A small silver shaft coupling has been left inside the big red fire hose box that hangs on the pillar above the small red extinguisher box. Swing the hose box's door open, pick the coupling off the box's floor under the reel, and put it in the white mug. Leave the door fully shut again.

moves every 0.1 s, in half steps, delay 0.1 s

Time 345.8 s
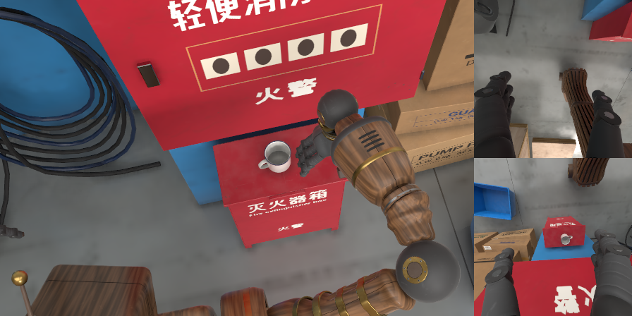C567 R517822377500600500401500483126t500425645i523574647m500574647r477574647e547752297 L311838341500600500598500517126t500576645i523426647m500426647r477426647e300738266

hold
E496490
E488465
E477433
E468407
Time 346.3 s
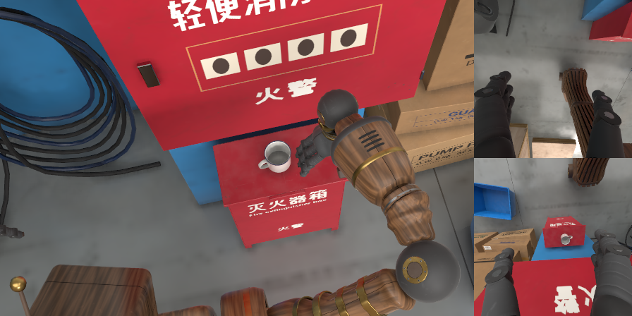C567 R517822377500600500401500483126t500425645i523574647m500574647r477574647e547752297 L311838341500600500598500517126t500576645i523426647m500426647r477426647e300738266

E465398
E469411
E479441
hold
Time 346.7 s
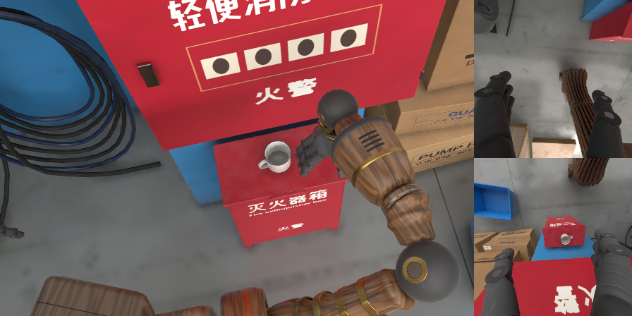C567 R517822377500600500401500483126t500425645i523574647m500574647r477574647e547752297 L311838340500600500598500517126t500576645i523426647m500426647r477426647e300738266

hold
hold
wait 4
Ri500504498r500504498
Ri500513494r500513494
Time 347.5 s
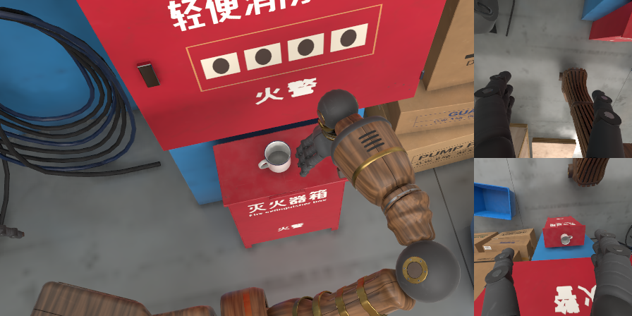C567 R517822377500600500401500483126t500425645i523574647m500574647r477574647e547752297 L311838341500600500598500517126t500576645i523426647m500426647r477426647e300738266

Ri500518490r500518490
Ri500524485r500524485
Ri500516489r500516489
Ri500512491r500512491
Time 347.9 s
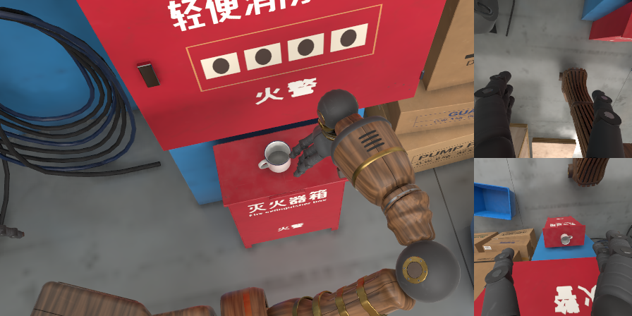C567 R517822377500600500401500483126t500425645i523595635m500574647r477595635e547752297 L311838341500600500598500517126t500576645i523426647m500426647r477426647e300738266

Ri500505496r500505496
hold
hold
R500504500 L500504500
R500512500e500514500 L500512500e500514500
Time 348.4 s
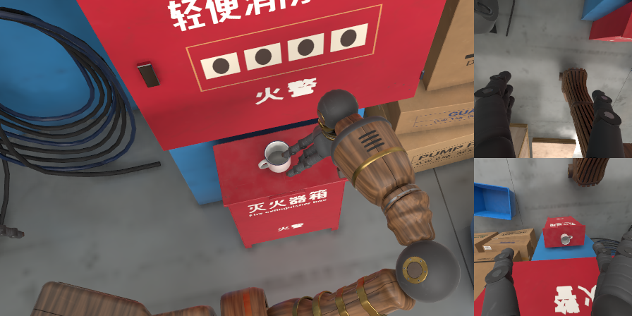C567 R517822377500600500401500483126t500424645i523603629m500574647r477603629e547753297 L311838341500600500598500517126t500576645i523426647m500426647r477426647e300738267

R500524500e499526498 L500524500e499526498
R500532500e499534498 L500532500e501536498
R500540500e500540500 L500540500e500540500
R499548498e504548501 L499548498e497544503
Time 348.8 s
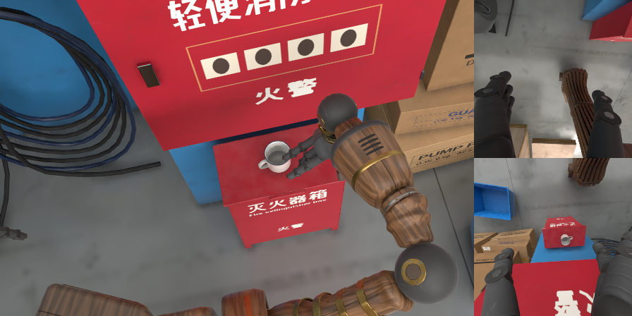C567 R517828377500600500401500483126t500424645i523603629m500574647r477603629e547760297 L311844341500600500598500517126t500576645i523426647m500426647r477426647e300745267

R499550498e504548501 L499550498e495544503
R500544500e502544501 L502544499e499542502
R500540500e500540500 L502540499e500540500
R502538499e500540500 L500540500e500540500
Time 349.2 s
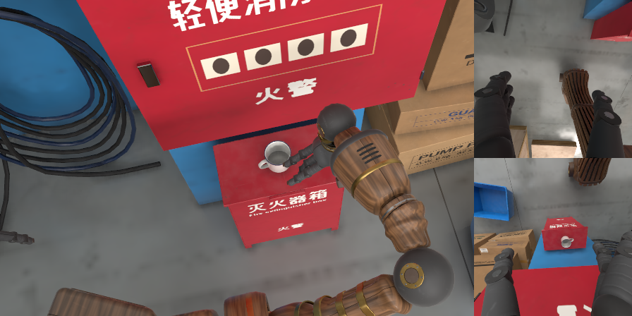C567 R517839377500600500401500483126t500424645i523603629m500574647r477603629e547770297 L311855341500600500598500517126t500576645i523426647m500426647r477426647e300755267

R501538498e500540500 L500538500e499540498
R499538498e500540500 L499538498e499540498
R500538500e500538500 L499536498e499540498
R500536500e498538501 L500536500e502538499
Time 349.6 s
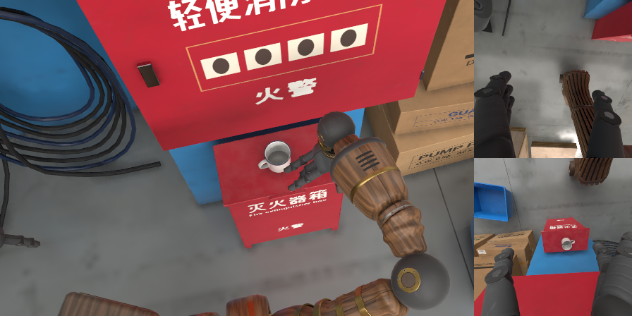C567 R517847377500600500401500483126t500424645i523603629m500574647r477603629e547778297 L311864340500600500598500517126t500576645i523426647m500426647r477426647e300763267

R500538500e500540500 L500540500e502540499
R500542500e500542500 L500542500e500542500
R500544500e500544500 L500542500e500542500
R499542498e500542500 L500542500e500542500
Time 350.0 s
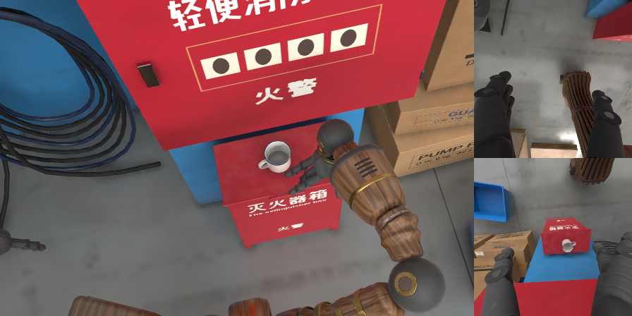C567 R517856377500600500401500483126t500424645i523603629m500574647r477603629e547788297 L311873341500600500598500517126t500576645i523426647m500426647r477426647e300772267

R499540498e500542500 L500540500e500542500
R500540500e500542500 L499542498e500542500
R500538500e500540500 L499538498e499542498
R500538500e500540500 L500538500e501540498
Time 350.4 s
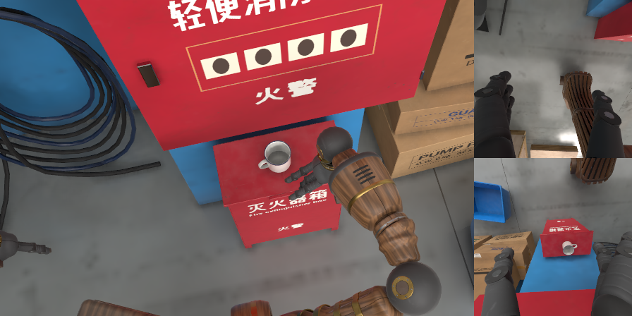C567 R517865377500600500401500483126t500424645i523603629m500574647r477603629e547797297 L311882340500600500598500517126t500576645i523426647m500426647r477426647e300782267

R500540500e500542500 L500540500e500540500
R500540500e500542500 L502540499e500540500
R500536500e499538498 L502536499e501540498
R499530498e495534497 L500530500e505538495
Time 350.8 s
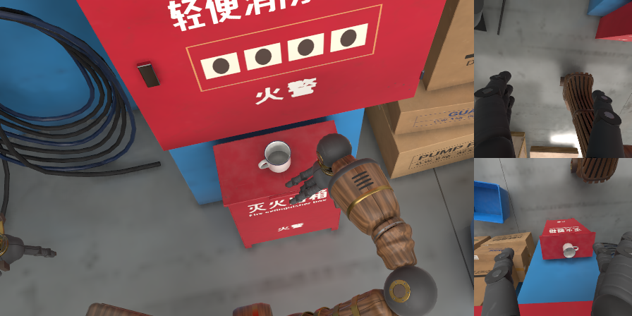C567 R517874377500600500401500483126t500424645i523603629m500574647r477603629e547805297 L311891341500600500598500517126t500576645i523426647m500426647r477426647e300790267

R499520498e495524497 L499520498e503528495
L499508498
hold
L500502500
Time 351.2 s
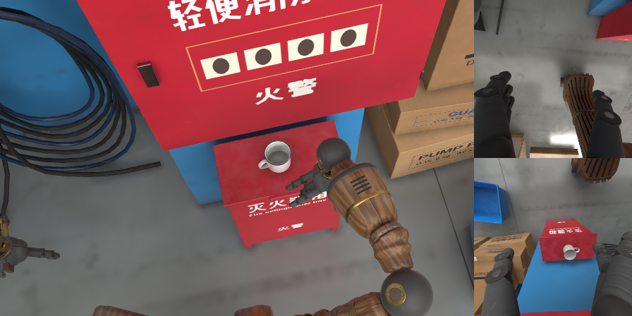C567 R517877377500600500401500483126t500424645i523603629m500574647r477603629e546808297 L311894340500600500598500517126t500576645i523426647m500426647r477426647e301794266

hold
R500502500
hold
R500504500 L499504498
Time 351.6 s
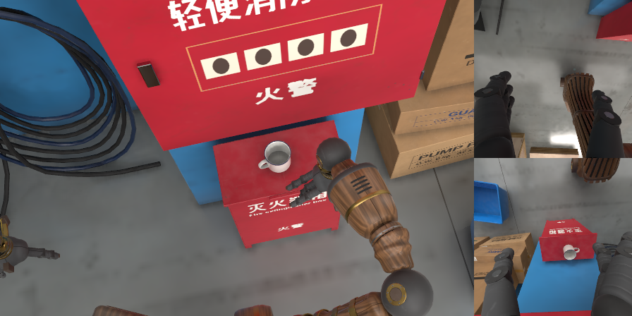C567 R517878377500600500401500483126t500424645i523603629m500574647r477603629e546808297 L311894341500600500598500517126t500576645i523426647m500426647r477426647e300794266

R500512500e500512500 L500510500e500512500
R500522500e499524498 L500522500e502524499
R500530500e499534498 L500532500e501534498
R500538500e500540500 L500538500e500540500
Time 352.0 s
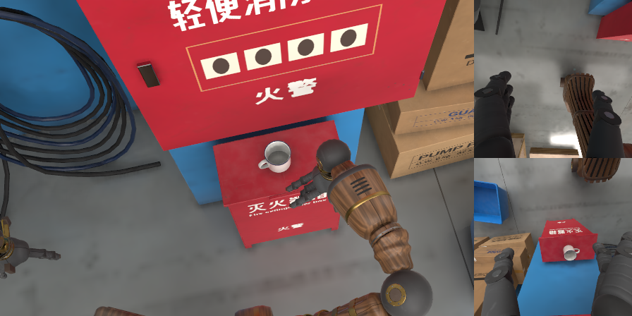C567 R517881377500600500401500483126t500424645i523603629m500574647r477603629e546813297 L311898340500600500598500517126t500576645i523426647m500426647r477426647e300799266

R499548498e504546501 L500546500e499544502
R499552498e507550502 L500552500e495546505
R500546500e504546501 L500548500e497544503
R500542500e500542500 L500542500e500542500
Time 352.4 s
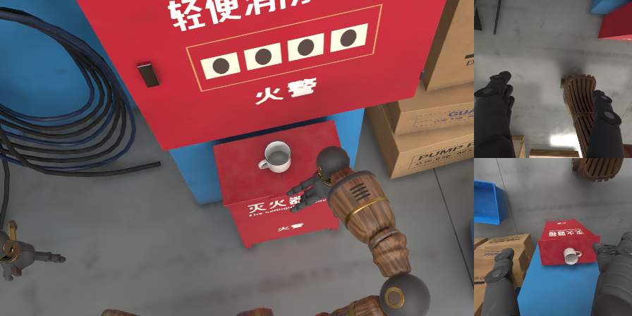C567 R517892377500600500401500483126t500424645i523603629m500574647r477603629e547823297 L311909341500600500598500517126t500576645i523426647m500426647r477426647e300808267

R502540499e500542500 L499540498e501542498
R502540499e500542500 L499540498e499542498
R500542500e500542500 L502542499e500542500
R500544500e500542500 L502542499e500542500
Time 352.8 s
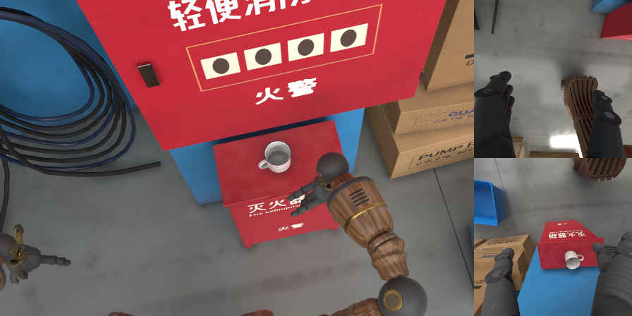C567 R517901377500600500401500483126t500424645i523603629m500574647r477603629e547833297 L311918340500600500598500517126t500576645i523426647m500426647r477426647e300817267

R500540500e500540500 L500540500e500542500
R499538498e500540500 L500540500e500540500
R499536498e499540498 L499538498e500540500
R500540500e500542500 L499540498e499542498
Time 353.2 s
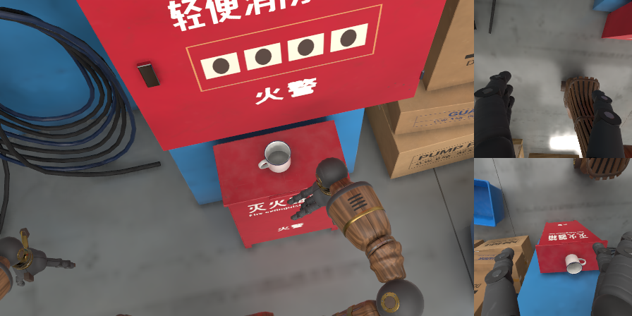C567 R517910377500600500402500483126t500424645i523603629m500574647r477603629e547841298 L311927340500600500598500518126t500576645i523426647m500426647r477426647e300826267

R502542499e502544499 L501540502e502540501
R501542498e502544499 L501540502e503538503
R499538498e500540500 L500538500e502538501
R500540500e500540500 L499540498e500540500
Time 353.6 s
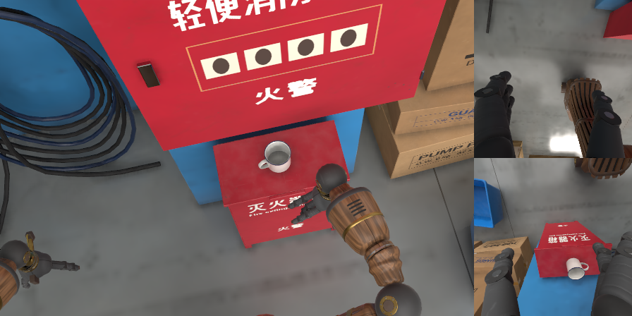C567 R517919377500600500401500483126t500424645i523603629m500574647r477603629e547851297 L311936341500600500598500517126t500576645i523426647m500426647r477426647e300835267

R498540501e498538501 L499540498e497542497
R498540501e498538501 L499540498e497542497
R500538500e498538501 L500540500e499540498
R502536499e499538498 L500536500e502540499
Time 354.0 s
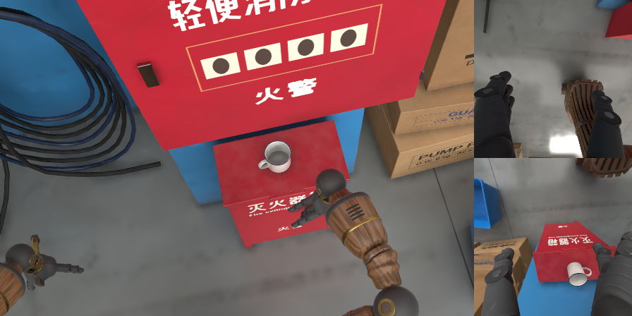C567 R517928377500600500401500483126t500424645i523603629m500574647r477603629e547859298 L311945340500600500598500517126t500576645i523426647m500426647r477426647e300844267

R500530500e495536497 L500530500e503536495
R500520500e495526497 L500520500e505528495
R499510498 L500510500
hold
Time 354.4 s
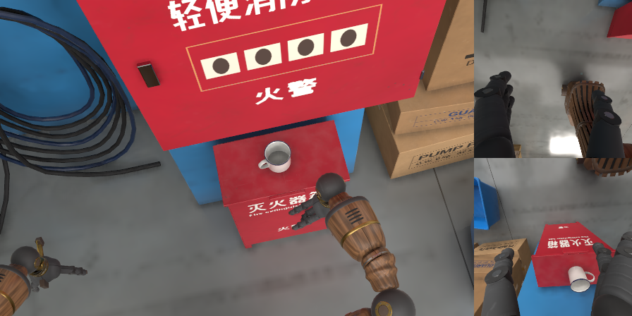C567 R517934377500600500401500483126t500424645i523603629m500574647r477603629e546865297 L311950341500600500598500517126t500576645i523426647m500426647r477426647e301850266

hold
hold
L499502498
R500500500t500501500m500499500
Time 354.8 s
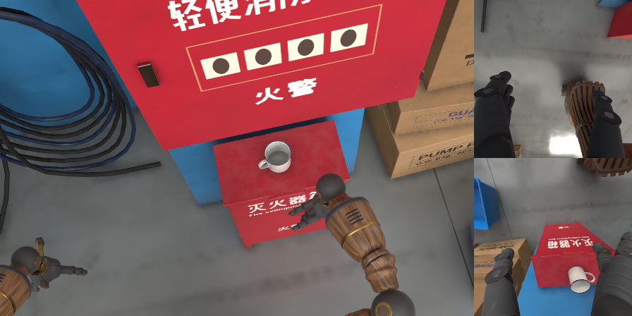C567 R517934377500600500401500483126t500424645i523603629m500574647r477603629e547865297 L311950341500600500598500517126t500576645i523426647m500426647r477426647e300850266

R500490506503500505500t500509500m500491500
R497472519510498514500t500512500m500488500
R495460528516498521500t500511500m500489500
R492456531519496526500t500509499m500490499
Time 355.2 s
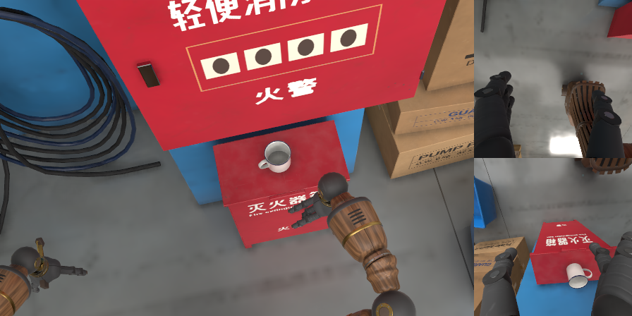C567 R516930380493600505402494482112t500434646i523603629m500564647r477603629e548866295 L311951340500600500598500517126t500576645i523426647m500426647r477426647e300850266

R488458534522494529500t500507499m500489499
R486460535523492531500t500506500m500489500
R482466534520492530500t500506500m500488500
R480470534520492530500t500507500m500487495
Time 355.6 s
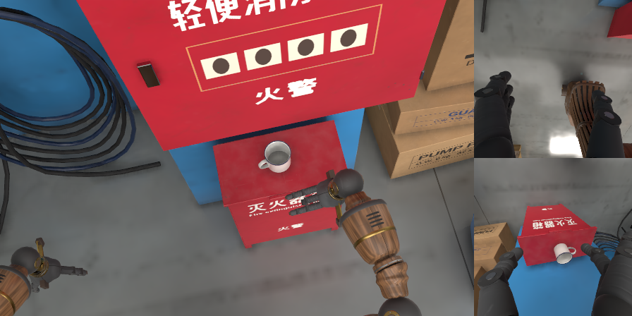C567 R513921388471594520406476475092t500441645i523603629m500551647r477603629e552871293 L311951340500600500598500517126t500576645i523426647m500426647r477426647e300850266

R479476532522492529500t500508499m500488491
R477480533523490531500t500509500m500487485
R475486531523490531500t500509498m500496493
R475490531522492529500t500509495m500497493
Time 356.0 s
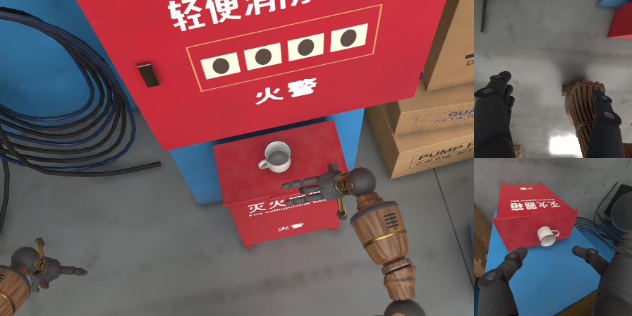C567 R508916395449580531416460463067t500450645i523603629m500534635r477603629e556879294 L311951340500600500598500517126t500576645i523426647m500426647r477426647e300850266

R473494530522492529500t500510492m500498497 L500500500
R471500530520492530500t500510489
R471504530521494532500t500506493
R469508531523496531500t500503494
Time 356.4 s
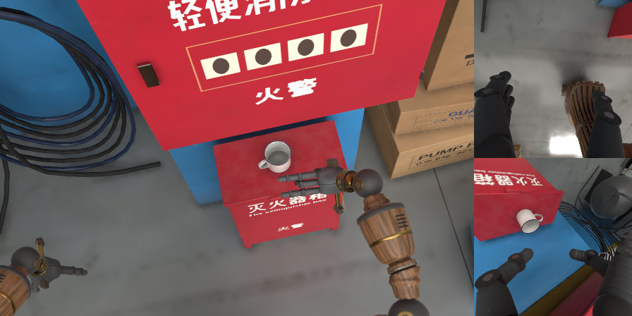C567 R501914402431561538428450452052t500462636i523603629m500532631r477603629e559889296 L311951340500600500598500517126t500576645i523426647m500426647r477426647e300850266

R468512527523498531500t500502496
R467516525523500531500t500502496
R467518523523500531500t500501500m500498499
R466520521522502529500t500503502i500498502m500493497r500498502
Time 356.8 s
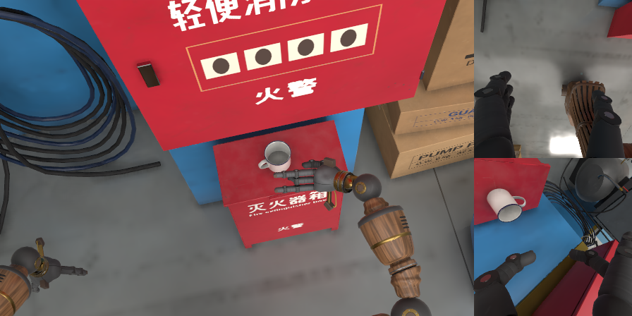C567 R494917408419536546442443442048t500466630i523603629m500532631r477603629e563905299 L311951340500600500598500517126t500576645i523426647m500426647r477426647e300850266

R464522520522506529500t500501499i500499500m500500499r500499500e506572509
R461522516523508531500e502560506
R459522509522510529500i500502498r500502498e497568503
R455518503522512527500m500502501
